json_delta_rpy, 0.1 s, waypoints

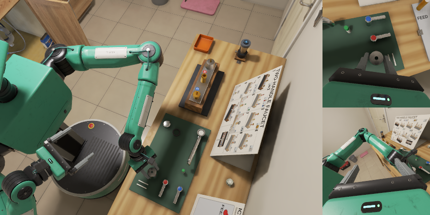R 390 -56 1180, 27 90 -35, 91 -36 -23, 110. L 602 -3 865, 45 -22 -87, -42 -91 1, 46. Base. Camera 798 -145 1937, -24 38 -90, 91 40 -7

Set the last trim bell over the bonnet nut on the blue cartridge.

{"right": {"position": {"x": -0.4, "y": 0.8, "z": 0.2}, "rotation": {"roll": -0.1, "pitch": -0.1, "yaw": 0.0}}, "left": {"position": {"x": 3.3, "y": 61.6, "z": 30.8}, "rotation": {"roll": 0.1, "pitch": 0.0, "yaw": 5.9}, "grip": 0.33}, "base": {"forward": -0.6, "left": -0.6, "turn_left": 0.0}}
